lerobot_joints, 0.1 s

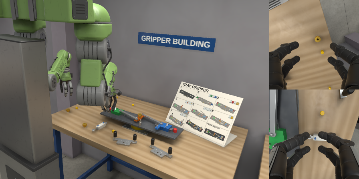R joints -32 -14 68 52 130 134 -23, 440 24 979, 0 0 -100, -100 -8 0, 18, tips 18 -17 146, 18 17 147, -18 17 147, -18 -17 146. L joints 30 -16 65 64 117 151 -26, 428 401 1010, 0 0 -100, 39 92 0, 66, tips 18 41 147, 18 -41 147, -18 -41 147, -18 41 147. Torso joints 828. Base. Camera -524 -773 1534, 80 51 -32, 55 -84 4
{"right_j1.pos": -31.5, "right_j2.pos": -14.0, "right_j3.pos": 68.3, "right_j4.pos": 51.7, "right_j5.pos": 130.4, "right_j6.pos": 134.3, "right_j7.pos": -22.6, "right_grip.pos": 14, "right_thumb_x.pos": 18.1, "right_thumb_y.pos": -16.7, "right_thumb_z.pos": 146.3, "right_index_x.pos": 18.4, "right_index_y.pos": 16.9, "right_index_z.pos": 146.5, "right_middle_x.pos": -18.4, "right_middle_y.pos": 16.6, "right_middle_z.pos": 146.8, "right_ring_x.pos": -18.4, "right_ring_y.pos": -17.0, "right_ring_z.pos": 146.4, "left_j1.pos": 30.3, "left_j2.pos": -15.6, "left_j3.pos": 65.3, "left_j4.pos": 64.4, "left_j5.pos": 117.4, "left_j6.pos": 150.8, "left_j7.pos": -25.7, "left_grip.pos": 53, "left_thumb_x.pos": 18.0, "left_thumb_y.pos": 41.3, "left_thumb_z.pos": 146.6, "left_index_x.pos": 18.4, "left_index_y.pos": -41.0, "left_index_z.pos": 146.8, "left_middle_x.pos": -18.4, "left_middle_y.pos": -41.4, "left_middle_z.pos": 147.0, "left_ring_x.pos": -18.4, "left_ring_y.pos": 40.7, "left_ring_z.pos": 146.6, "t1.pos": 828.0, "forward.pos": 0.0, "left.pos": 0.0, "turn_left.pos": 0.0}

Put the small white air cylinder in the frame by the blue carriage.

{"right_j1.pos": -33.6, "right_j2.pos": -15.1, "right_j3.pos": 70.0, "right_j4.pos": 49.9, "right_j5.pos": 131.6, "right_j6.pos": 132.4, "right_j7.pos": -36.3, "right_grip.pos": 14, "right_thumb_x.pos": 18.0, "right_thumb_y.pos": -16.8, "right_thumb_z.pos": 146.3, "right_index_x.pos": 18.4, "right_index_y.pos": 16.8, "right_index_z.pos": 146.6, "right_middle_x.pos": -18.4, "right_middle_y.pos": 16.4, "right_middle_z.pos": 146.5, "right_ring_x.pos": -18.4, "right_ring_y.pos": -17.2, "right_ring_z.pos": 146.3, "left_j1.pos": 30.3, "left_j2.pos": -15.6, "left_j3.pos": 65.3, "left_j4.pos": 64.4, "left_j5.pos": 117.5, "left_j6.pos": 150.8, "left_j7.pos": -25.7, "left_grip.pos": 53, "left_thumb_x.pos": 18.0, "left_thumb_y.pos": 41.4, "left_thumb_z.pos": 146.6, "left_index_x.pos": 18.4, "left_index_y.pos": -41.7, "left_index_z.pos": 146.8, "left_middle_x.pos": -18.4, "left_middle_y.pos": -41.7, "left_middle_z.pos": 147.0, "left_ring_x.pos": -18.4, "left_ring_y.pos": 41.0, "left_ring_z.pos": 146.6, "t1.pos": 828.0, "forward.pos": 0.0, "left.pos": 0.1, "turn_left.pos": 0.0}
